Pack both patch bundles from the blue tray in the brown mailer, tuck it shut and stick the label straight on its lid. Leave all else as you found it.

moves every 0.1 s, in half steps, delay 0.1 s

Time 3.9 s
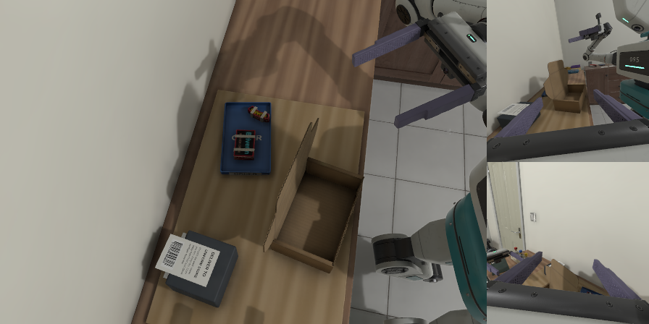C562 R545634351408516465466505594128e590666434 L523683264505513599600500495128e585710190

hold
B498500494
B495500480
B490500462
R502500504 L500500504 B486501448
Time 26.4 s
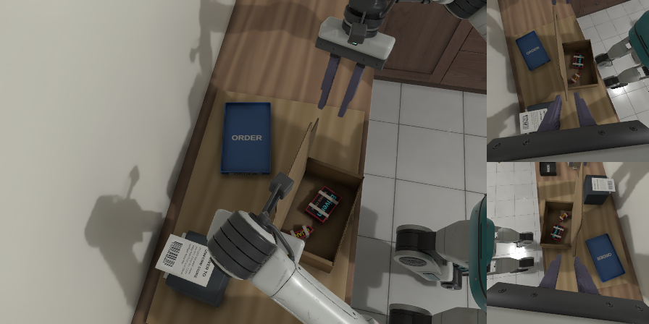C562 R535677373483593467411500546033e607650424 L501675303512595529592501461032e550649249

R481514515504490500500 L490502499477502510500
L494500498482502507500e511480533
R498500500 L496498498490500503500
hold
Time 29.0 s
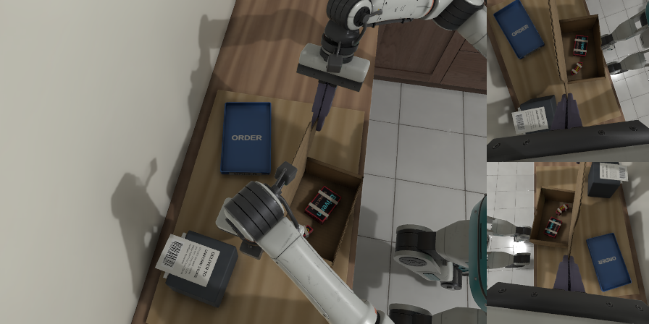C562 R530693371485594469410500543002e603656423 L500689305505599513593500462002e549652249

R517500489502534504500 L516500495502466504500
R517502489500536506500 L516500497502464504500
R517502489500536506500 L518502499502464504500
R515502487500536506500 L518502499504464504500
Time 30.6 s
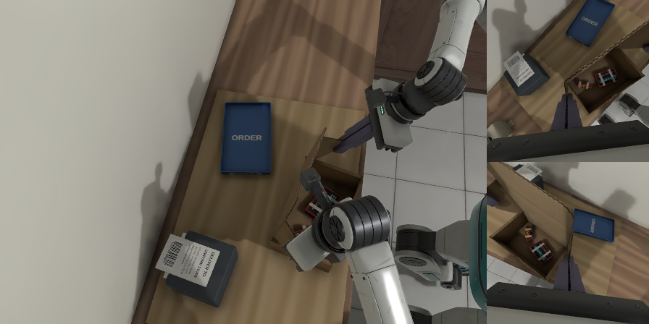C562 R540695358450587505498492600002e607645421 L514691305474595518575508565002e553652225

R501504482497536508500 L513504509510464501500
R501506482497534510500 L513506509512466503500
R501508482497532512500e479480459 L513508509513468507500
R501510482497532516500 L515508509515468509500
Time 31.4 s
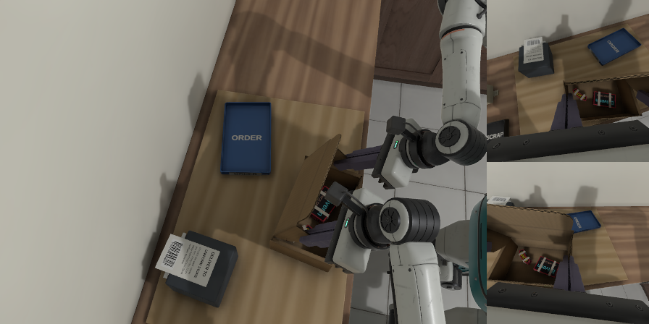C562 R540699351439574528544502590002e597638404 L520695308454587519537499593002e554652221

R510524497516498529500 L514524493512504531500e513520463
R506520498514498523500 L510520495510502525500e510514471
R504514500509498517500 L508516497507502518522
R502508500
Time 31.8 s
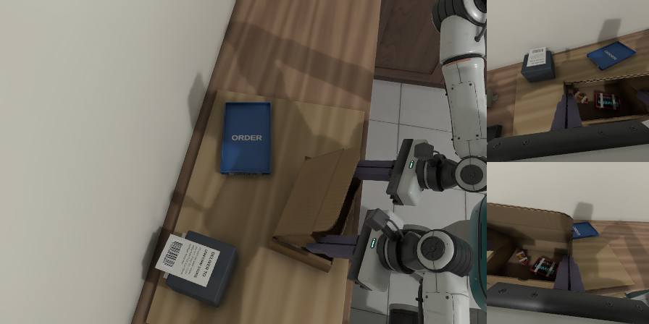C562 R542704350424555534542501591002e592637396 L523699306435571528538499592002e557656213

hold
R500500500500500500500 L500502500500500500500
hold
hold
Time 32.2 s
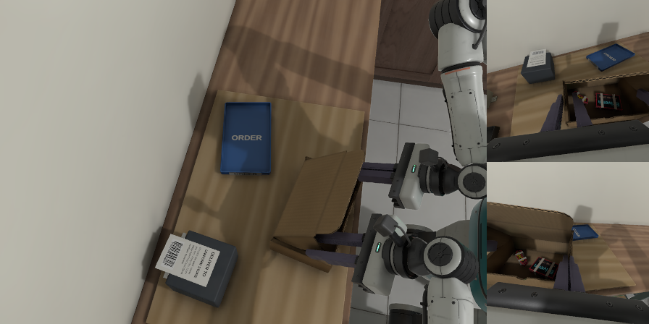C562 R543705350422552535541501591002e591638394 L523700306433568529539499592024e557657212

L502496498500502500500
L519488491498510500500
L537478481494518500500
L545468479490524501500
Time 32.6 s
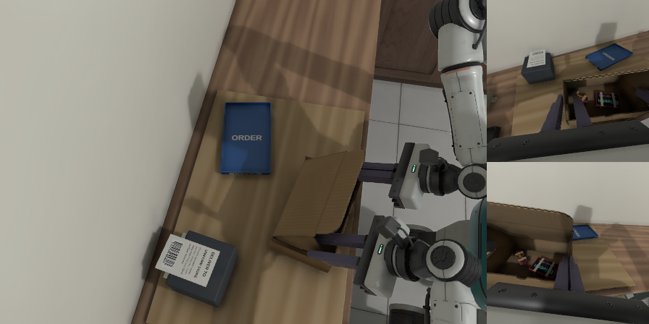C562 R543705350422552535541501591002e591638394 L525699305434568531542500591024e558657210

L547462480488530499500
L537458487486532499500
L526456494486532501500
L520458499488532501500
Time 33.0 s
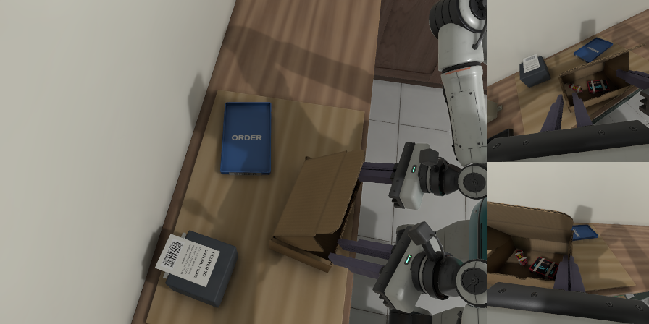C562 R543705350422552535542501591002e591638394 L534691301441571538561507579024e565655202

L520458499488532499512
L516456501488532499500e512486495
L515456507488534501500
L513454511488534501500
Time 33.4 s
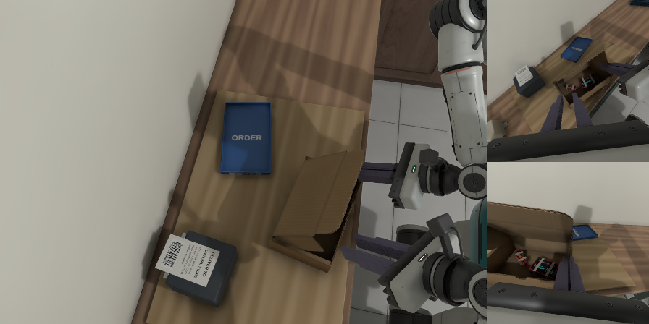C562 R543705350422552535542501591002e591638394 L539681301451575545578514561024e568653199

L509454515486532501500
L505452520488532501500
L504454524488532501500
L500462530488532501500
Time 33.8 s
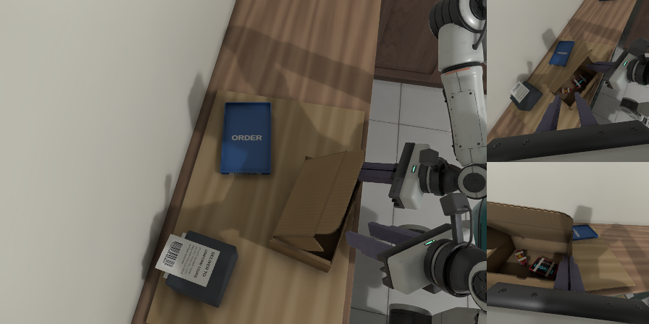C562 R543705350422552535542501591002e591638394 L541671304463579549591519537036e566649203

L493470541488532501500
L484484549488532501500
L476496558488532501500
L473502562488532503500
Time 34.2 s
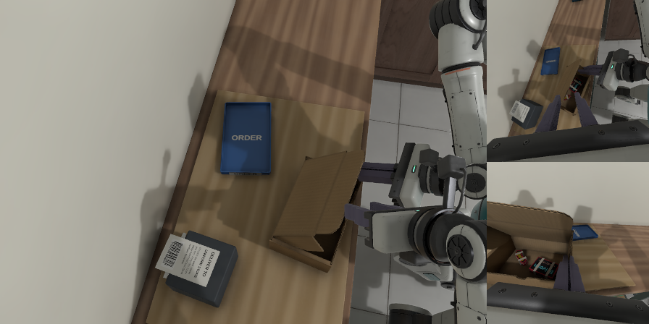C562 R543705350422552535542501591002e591638394 L540664313475584549597522511036e560645215

L473504562488532503500e477486572
L474514554488532501500
L479524540488532501500
L488536521490530503500
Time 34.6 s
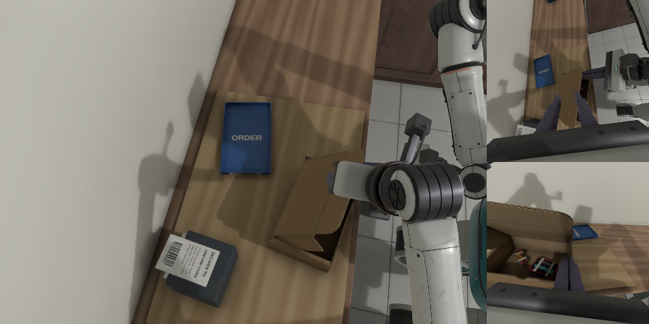C562 R543705350422552535542501591002e591638394 L534665326487589545596522484036e555643232

L498542504492526503500
L514540493494518500500
L521538490496512500500
L515544491496508500500
